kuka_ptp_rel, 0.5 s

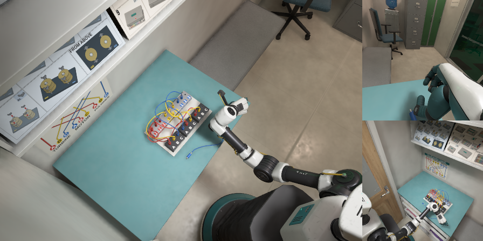R joints 40 -8 68 -62 -100 113, 568 -320 85, 36 -35 -87, -44 -88 17, 14, tips 17 27 106, 17 68 108, 6 44 75, -10 40 66, -22 39 59. Torso joints 340. Base. Camera 371 375 1272, 25 -32 -91, -72 -69 5

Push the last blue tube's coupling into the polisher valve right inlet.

PTP_REL {A1 -0.12, A2 -3.08, A3 -4.23, A4 3.05, A5 -4.81, A6 18.30}
GRIP(13.9)
